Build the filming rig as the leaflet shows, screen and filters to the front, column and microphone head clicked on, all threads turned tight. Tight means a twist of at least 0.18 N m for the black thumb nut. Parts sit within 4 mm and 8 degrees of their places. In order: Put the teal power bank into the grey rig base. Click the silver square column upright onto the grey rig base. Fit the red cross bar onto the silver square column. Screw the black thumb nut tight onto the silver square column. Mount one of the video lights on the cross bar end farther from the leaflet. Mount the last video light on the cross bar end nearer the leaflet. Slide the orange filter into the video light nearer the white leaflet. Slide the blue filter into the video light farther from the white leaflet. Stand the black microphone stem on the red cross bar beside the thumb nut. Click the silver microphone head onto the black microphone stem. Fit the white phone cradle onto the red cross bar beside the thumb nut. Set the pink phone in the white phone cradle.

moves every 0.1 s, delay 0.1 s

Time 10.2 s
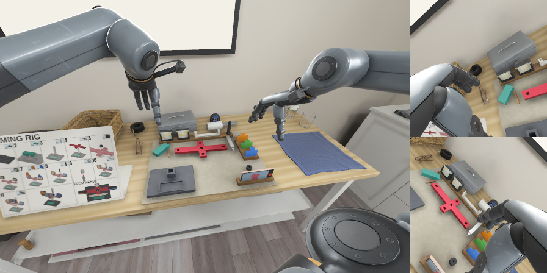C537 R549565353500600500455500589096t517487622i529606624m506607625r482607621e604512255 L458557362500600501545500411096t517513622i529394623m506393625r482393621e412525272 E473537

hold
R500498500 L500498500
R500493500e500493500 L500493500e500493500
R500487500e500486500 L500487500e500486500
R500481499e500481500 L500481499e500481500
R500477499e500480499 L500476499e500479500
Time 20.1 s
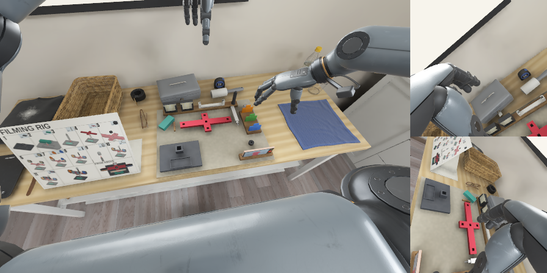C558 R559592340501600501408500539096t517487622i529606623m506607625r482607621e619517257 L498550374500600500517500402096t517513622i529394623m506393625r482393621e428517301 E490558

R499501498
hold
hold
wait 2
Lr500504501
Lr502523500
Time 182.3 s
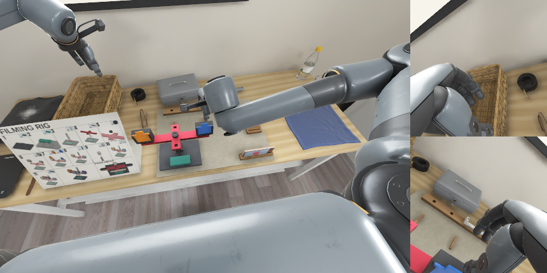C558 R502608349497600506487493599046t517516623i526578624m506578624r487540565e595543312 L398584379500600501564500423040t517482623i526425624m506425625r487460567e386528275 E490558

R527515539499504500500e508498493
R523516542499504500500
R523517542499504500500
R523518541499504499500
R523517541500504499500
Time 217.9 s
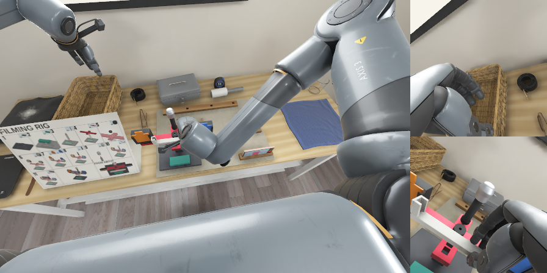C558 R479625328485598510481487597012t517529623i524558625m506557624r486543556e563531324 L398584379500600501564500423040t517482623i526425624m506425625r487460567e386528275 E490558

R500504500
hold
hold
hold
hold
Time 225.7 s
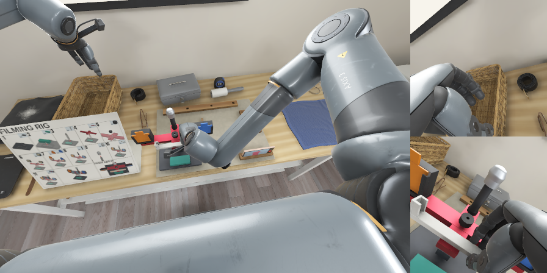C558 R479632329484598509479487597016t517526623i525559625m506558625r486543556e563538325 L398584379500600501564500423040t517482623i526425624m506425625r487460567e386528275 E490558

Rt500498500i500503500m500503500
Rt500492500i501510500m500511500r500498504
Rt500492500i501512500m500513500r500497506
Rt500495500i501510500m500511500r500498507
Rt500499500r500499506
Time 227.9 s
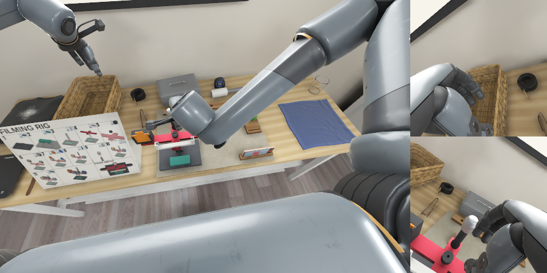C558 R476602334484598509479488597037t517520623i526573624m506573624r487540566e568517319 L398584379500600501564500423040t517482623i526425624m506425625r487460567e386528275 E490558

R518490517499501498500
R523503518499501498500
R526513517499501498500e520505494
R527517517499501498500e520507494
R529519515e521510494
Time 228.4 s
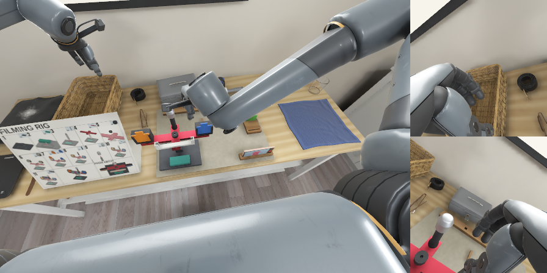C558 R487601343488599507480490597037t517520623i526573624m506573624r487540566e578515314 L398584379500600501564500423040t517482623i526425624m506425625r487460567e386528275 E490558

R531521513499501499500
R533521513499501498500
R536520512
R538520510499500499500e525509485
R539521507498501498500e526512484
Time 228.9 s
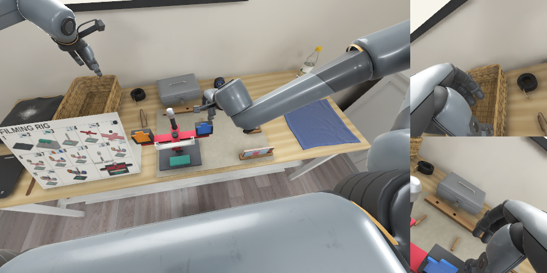C558 R505612350490599506481493598037t517520623i526573624m506573624r487540566e591521310 L398584379500600501564500423040t517482623i526425624m506425625r487460567e386528275 E490558

R540520505e529516481
R542520503499501499500e528515478
R543520500499501498500e528516475
R543520497e525512474
R542520494499501499500e522510473
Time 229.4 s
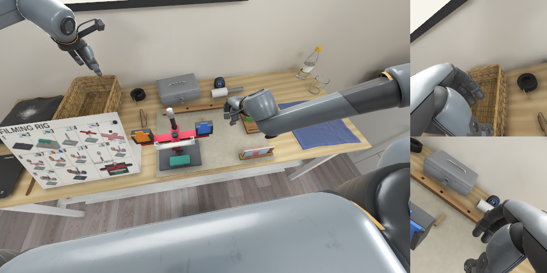C558 R529624351494600503482496598037t517520623i526573624m506573624r487540566e606529298 L398584379500600501564500423040t517482623i526425624m506425625r487460567e386528275 E490558

R541520491499501498500e521508472
R540520488499501498500
R538520486498500498500
R536520483
R533520480499501499500
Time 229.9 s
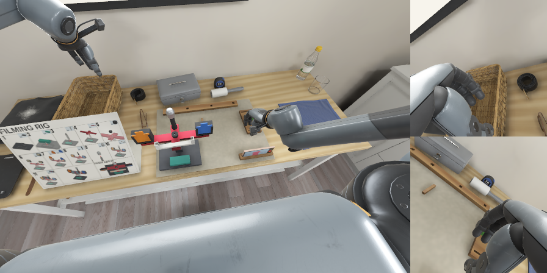C558 R551635345497600501482498598037t517520623i526573624m506573624r487540566e617532284 L398584379500600501564500423040t517482623i526425624m506425625r487460567e386528275 E490558

R530521478499501499500
R522521476499501499500
R511520474499501499500
R503515480 L500500500
R500507491
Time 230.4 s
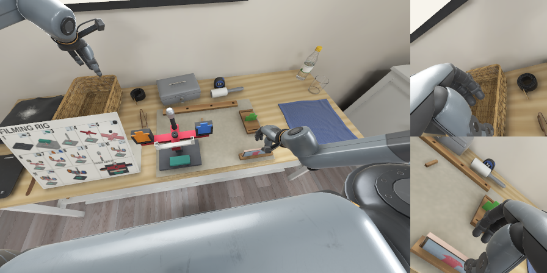C558 R563646332499600500484500599037t517520623i526573624m506573624r487540566e620534275 L398584379500600501564500423040t517482623i526425624m506425625r487460567e386528275 E490558

R500502498
hold
hold
R499506500t500504500i500496500m500495500
R499513500
R499516501499500499500t500504500i500496500
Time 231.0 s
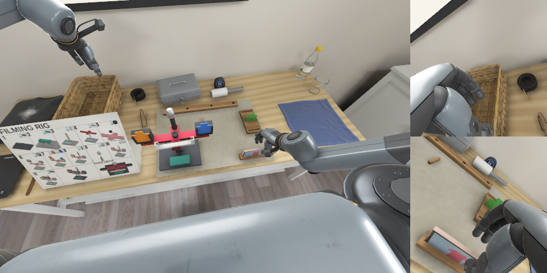C558 R563648331499600500484500599035t517520623i526572625m506572624r487540566e620535277 L398584379500600501564500423040t517482623i526425624m506425625r487460567e386528275 E490558

R499514501t500503500i500496500m500495500
R499511500t500503500i500496500m500495500
R500509499i500496500
R500507499t500503500i500495500m500495500
R501505500t500503500i500496500m500495500
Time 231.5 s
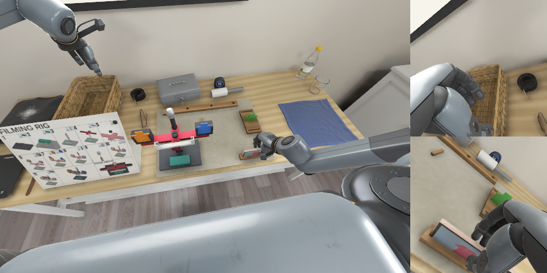C558 R562655331500600499484501599023t517526623i525566625m506564624r487540566e619540282 L398584379500600501564500423040t517482623i526425624m506425625r487460567e386528275 E490558

R500503500t500503500i500495500m500495500
Rt500503500i500495500m500495500
Rt500503500i500495500m500495500
Rt500503500i500495500m500495500
Rt500504500i500495500m500495500
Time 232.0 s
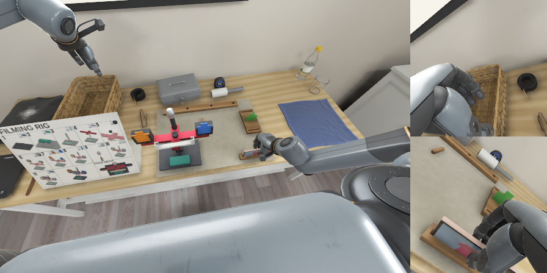C558 R562657331500600499484501599012t517529623i525558625m506557625r487540566e619541282 L398584379500600501564500423040t517482623i526425624m506425625r487460567e386528275 E490558

Rt500504500i500495500m500499500
R500497500t500502501i500495500
R500494500t501510497i500495498m500494497r500500499
R500492500t503522492i499489495m500488494r500500497
R501490500t504531486i499485492m500485492
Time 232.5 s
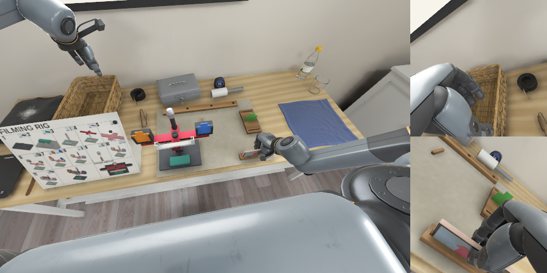C558 R562656331500600499484501599006t517532624i524554625m506554625r487540566e619540282 L398584379500600501564500423040t517482623i526425624m506425625r487460567e386528274 E490558

R500488500r500500497
R499486499t504530486i499483492m500484491r500500497
R500490499t504530487
Rr500500497
hold
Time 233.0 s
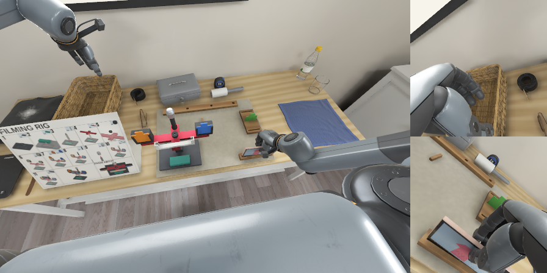C558 R562650331500600499484501599003t517535623i524554625m506553624r487541562e620537278 L398584379500600501564500423040t517482623i526425624m506425625r487460567e386528275 E490558

Rr500500497
R501498502
R504487511
R507475521m500484492r500501499
R508468525
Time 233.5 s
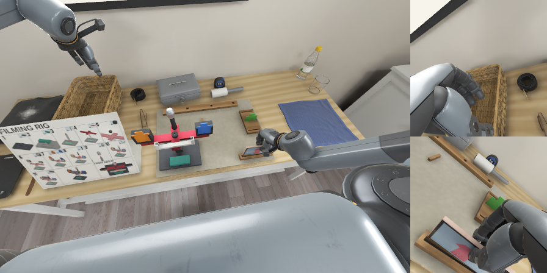C558 R563648333500600499484501599003t517534623i524554625m506553624r487541558e620535277 L398584379500600501564500423040t517482623i526425624m506425625r487460567e386528274 E490558

R508465524
R508463521m500484491r500501499
R507463518
R506463516
R505464514
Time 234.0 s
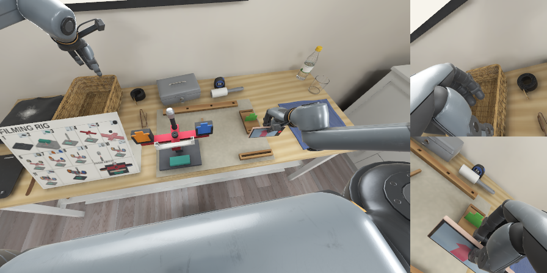C558 R568629345500600499484501599003t517534623i524554625m506553625r487542557e621528268 L398584379500600501564500423040t517482623i526425624m506425625r487460567e386528275 E490558

R503464512
R500464510
R495465509
R488466509
R478470510
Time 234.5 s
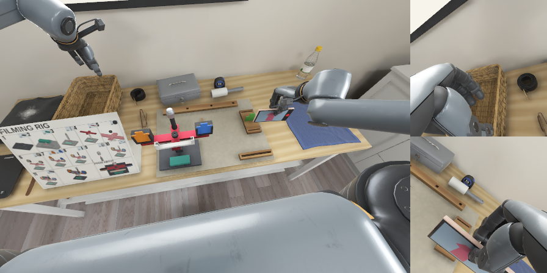C558 R568609352500600499484501599003t517534623i524554625m506553625r487542557e621525261 L398584379500600501564500423040t517482623i526425624m506425625r487460567e386528275 E490558

R468474511501499499500
R459480509
R452487507
R448493503e486497542
R446497499
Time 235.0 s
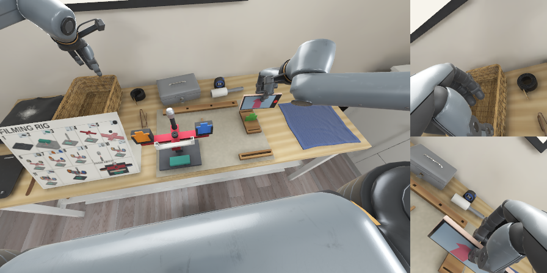C558 R549597357501600500483501599003t517534623i524554625m506553625r487542557e619525274 L398584379500600501564500423040t517482623i526425624m506425625r487460567e386528275 E490558

R446498494501499499500
R447500490
R449500487
R452501484e470498535
R455501481e469497531
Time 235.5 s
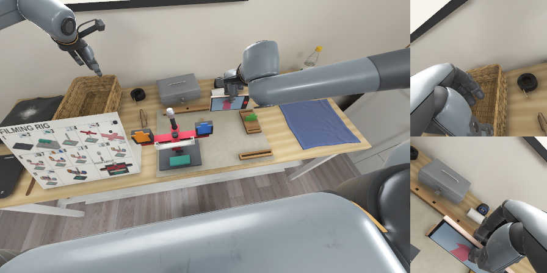C558 R520597353502600500483500599003t517534623i524554625m506553625r487542557e606525297 L398584379500600501564500423040t517482623i526425624m506425625r487460567e386528275 E490558

R459500479501499500500e470499527
R463500478e470501524
R466500477e469499521
R471501477500500499500
R474501477
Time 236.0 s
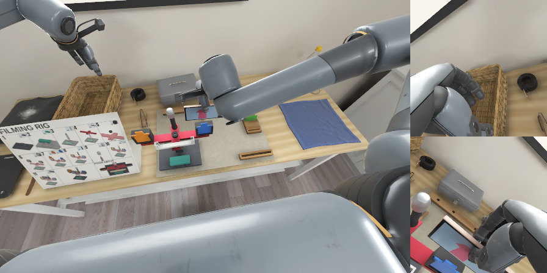C558 R497597342502600501482499598003t517534623i524554625m506553625r487542557e589523312 L398584379500600501564500423040t517482623i526425624m506425625r487460567e386528275 E490558

R476501478
R479500479500499500500
R481500480
R481501482
R475504488500500499500e468501510
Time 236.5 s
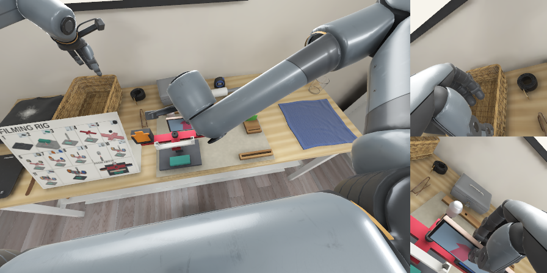C558 R485598330503600501481499598003t517534623i524554625m506553625r487542557e575524319 L398584379500600501564500423040t517482623i526425624m506425625r487460567e386528275 E490558

R469506495e461502509
R469513498e465507508
R476520499500499500500
R488523499
R497521499
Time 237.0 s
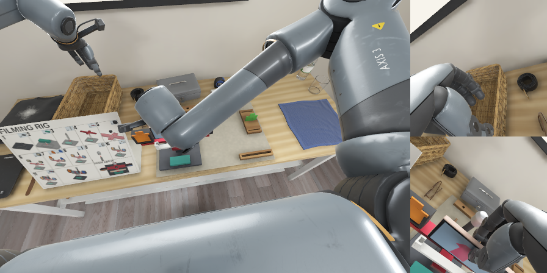C558 R470604327504600501481499598003t517534623i524554625m506553625r487542557e558527324 L398584379500600501564500423040t517482623i526425624m506425625r487460567e386528275 E490558

R501512499
hold
R500499500
hold
R500499500501500500500
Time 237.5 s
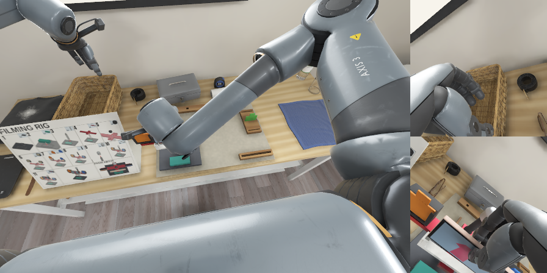C558 R469610327504600502481499598003t517534623i524554625m506553625r487542557e555531325 L398584379500600501564500423040t517482623i526425624m506425625r487460567e386528275 E490558

R499501499502499499500
R499502498503499498500
R499502498
R499502499
R500502500
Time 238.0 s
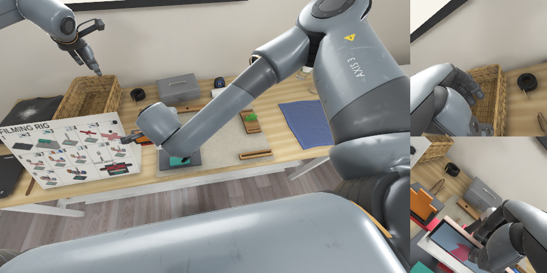C558 R469611327506600505480496598003t517534623i524554625m506553625r487542557e553532325 L398584379500600501564500423040t517482623i526425624m506425625r487460567e386528275 E490558

R500501500
R500501500
R500501499
R500501499
R500501500
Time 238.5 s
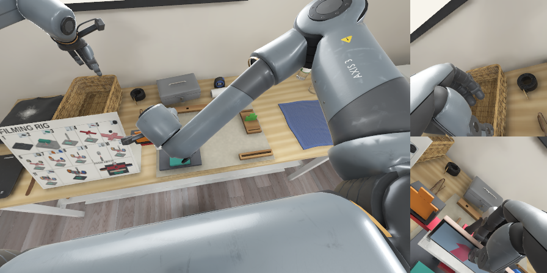C558 R468612327506600505480496598003t517534623i524554625m506553625r487542557e552532325 L398584379500600501564500423040t517482623i526425624m506425625r487460567e386528275 E490558

R501501500
hold
hold
hold
hold
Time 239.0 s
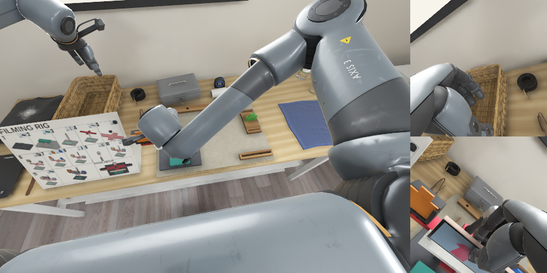C558 R469613327506600505480496598003t517534623i524554625m506553625r487542557e553533325 L398584379500600501564500423040t517482623i526425624m506425625r487460567e386528275 E490558

R499504499
R499509499
R500511500e495503500
R501510500
R500506499t505530487i499483493m500483490r500501500
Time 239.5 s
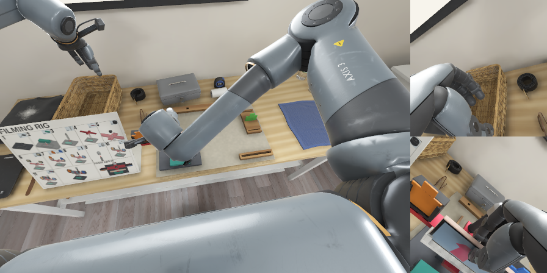C558 R468617327506600505480496598003t517534623i524554625m506553625r487542557e551534325 L398584379500600501564500423040t517482623i526425624m506425625r487460567e386528274 E490558

R500504499
hold
hold
hold
R500500500t502516495i499491497m500492496
Rt499500500i500499500m500499500
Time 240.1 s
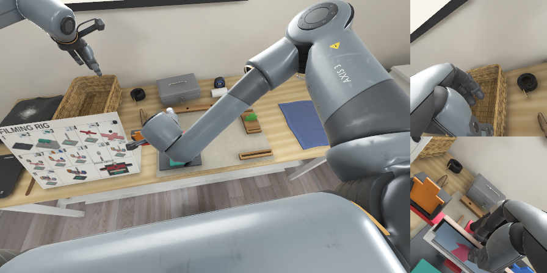C558 R468618327506600505480496598002t517534623i524554625m506553625r486543557e551535326 L398584379500600501564500423040t517482623i526425624m506425625r487460567e386528275 E490558

Rt500499500i500501500m500501500
Rt500499500i500502500m500502500
Rt500499499i500502499m500502499
Rt500498499i500503499m500503499
Rt500492500i501512500m500511500r500498504
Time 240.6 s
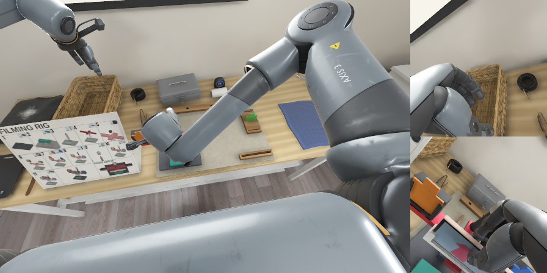C558 R468618327506600505480496598007t517532624i524556625m506555625r486543557e551535326 L398584379500600501564500423040t517482623i526425624m506425625r487460567e386528275 E490558

Rt500488500i501515500m500516500r500498506
Rt500484501i502518500m500519500r500498507
Ri501513500m500514500r500499505
Rt500494500r500499504
Rt500499500i500503500
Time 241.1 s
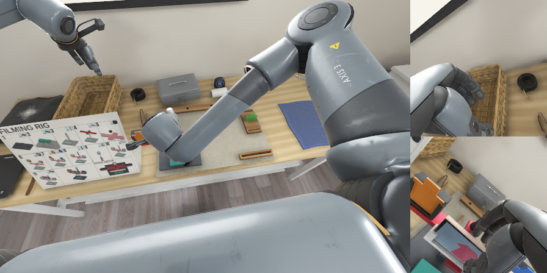C558 R468618327506600505480496598043t517516624i526575625m506575625r487541564e551535326 L398584379500600501564500423040t517482623i526425624m506425625r487460567e386528275 E490558

Rt500501500r500500502
hold
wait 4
R501495500
R501488500
R500483499
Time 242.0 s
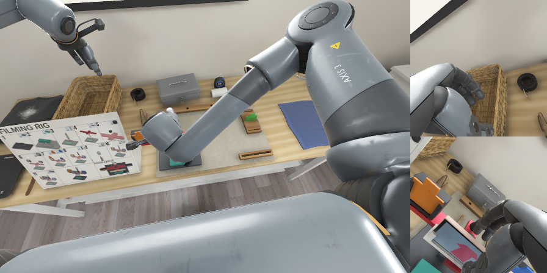C558 R468618327506600505480496598046t517515624i526578625m506578625r487540567e551535326 L398584379500600501564500423040t517482623i526425624m506425625r487460567e386528275 E490558

R500482499
R507482501500495500500
R518482503500487500500
R525484507499480501500e548483489
R526486513499475501500e557484484
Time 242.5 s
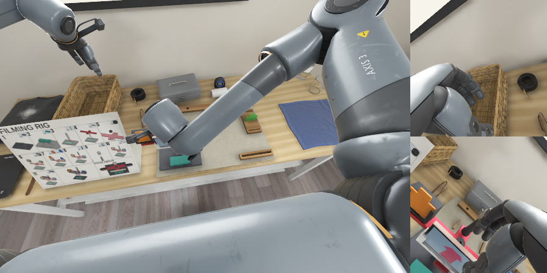C558 R472608327505600506471496596046t517516624i526578625m506578625r487540567e560529324 L398584379500600501564500423040t517482623i526425624m506425625r487460567e387528275 E490558

R527487519499472501500e559489478
R529488523498471501500e557490472
R534489520498471500500e552487466
R540488514498472500500e546484461
R542488507499474500500e538482460
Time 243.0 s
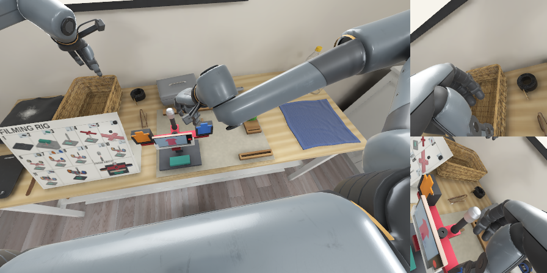C558 R488601337502600505427498568046t517516624i526578625m506578625r487540567e590522311 L398584379500600501564500423040t517482623i526425624m506425625r487460567e386528274 E490558

R538489499499477500500e527480464
R534490495499479500500e519483468
R533491492499480499500
R533491487498479499500
R534491485498477498500
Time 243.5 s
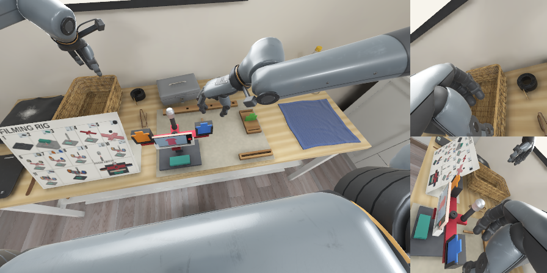C558 R509595337499600504405498531046t517516624i526578625m506578625r487540567e606514291 L398584379500600501564500423040t517482623i526425624m506425625r487460567e386528275 E490558

R535490491498475498500
R534490499497474498500
R525497501497479499500
R515505501498487499500
R507505501499494499500
